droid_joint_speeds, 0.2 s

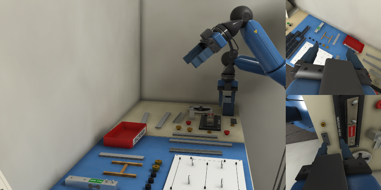R joints -16 -4 107 0 -103 -79, 394 -123 93, 0 0 -100, 99 10 0, 46. L joints 26 2 140 0 -93 0, 478 408 362, 68 33 -66, 43 -90 0, 94. Torso joints 830. Base. Camera 268 1574 497, 31 -93 -21, -95 -31 0

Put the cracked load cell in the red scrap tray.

[-0.12, 0.49, -0.50, 0.00, 0.01, 0.12, 0.51, 0.01, -0.01, 0.02, 0.01, -0.01, 0.00, 0.00, 0.000, 0.000, 0.000, 0.00]
